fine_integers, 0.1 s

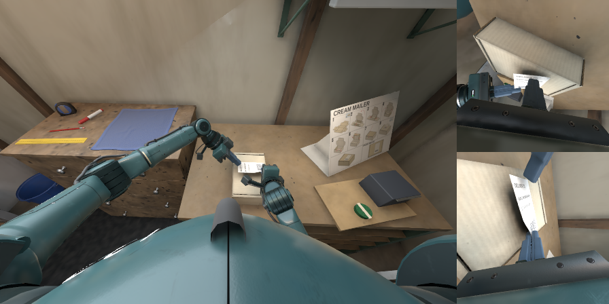R 451 -141 99, 83 -3 -56, 56 -2 83, 0. L 490 -38 106, -17 -66 -73, 97 0 -22, 0. Base. Head 0 49. Camera 107 0 606, 66 0 -75, 0 -100 0
45142,-14103,9876,16599,15910,8492,0,49020,-3817,10569,17860,19375,-9182,0,0,0,0,-1,8503

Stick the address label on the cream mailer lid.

45021,-14097,9282,16599,15917,8491,0,48947,-4435,8997,17861,19359,-9162,22,1,4,1,0,8496
